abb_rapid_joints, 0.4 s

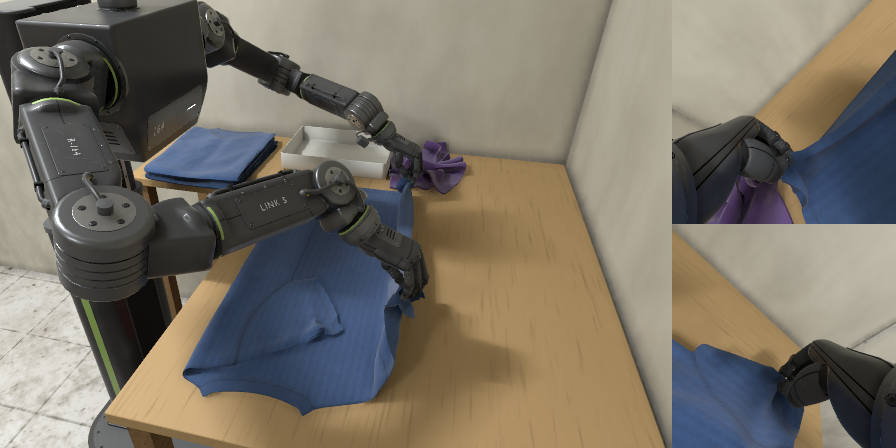R joints 69 49 -84 107 30 -64 72, 579 -177 126, 16 0 -99, 99 -1 16, 0, tips 12 43 100, 18 50 105, 2 50 105, -11 43 102, -24 44 92. L joints 23 59 -39 106 28 -50 45, 539 313 62, 16 0 -99, -99 1 -16, 0, tips 16 -43 100, 19 -50 107, 4 -43 104, -10 -40 102, -23 -41 92. Torso joints 744. Base. Camera 611 -768 612, -19 82 -54, 97 23 0
T_ROB_R: MoveAbsJ [68.5,48.7,-84.5,107.5,29.6,-64.1,72.2], vmax, fine, tool0;
T_ROB_R: g_MoveTo 0.0;
T_ROB_R: Set_thumb [11.6,42.8,100.3];
T_ROB_R: Set_index [17.9,49.6,105.4];
T_ROB_R: Set_middle [2.3,49.5,105.3];
T_ROB_R: Set_ring [-10.6,42.7,102.1];
T_ROB_R: Set_little [-23.6,44.3,91.9];
T_ROB_L: MoveAbsJ [22.5,59.1,-38.6,106.3,28.3,-50.3,45.1], vmax, fine, tool0;
T_ROB_L: g_MoveTo 0.0;
T_ROB_L: Set_thumb [15.7,-43.2,100.1];
T_ROB_L: Set_index [19.1,-49.8,106.6];
T_ROB_L: Set_middle [4.2,-42.7,103.9];
T_ROB_L: Set_ring [-10.2,-40.1,102.3];
T_ROB_L: Set_little [-23.3,-41.4,92.1];
Set_torso [744.2];
Set_base [0.0,0.0,0.0];

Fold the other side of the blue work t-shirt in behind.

T_ROB_R: MoveAbsJ [67.2,54.4,-86.3,120.5,23.4,-69.0,79.1], vmax, fine, tool0;
T_ROB_R: Set_thumb [18.7,70.3,80.3];
T_ROB_R: Set_index [16.4,25.7,93.3];
T_ROB_R: Set_middle [3.9,36.9,99.0];
T_ROB_R: Set_ring [-10.6,42.6,102.1];
T_ROB_L: MoveAbsJ [17.0,62.5,-36.4,111.8,23.8,-48.6,50.5], vmax, fine, tool0;
T_ROB_L: Set_thumb [18.4,-69.7,80.3];
T_ROB_L: Set_index [15.4,-22.1,92.5];
T_ROB_L: Set_middle [4.1,-35.3,99.5];
T_ROB_L: Set_little [-23.2,-41.8,92.1];
Set_torso [743.1];
Set_base [0.1,0.0,0.0];
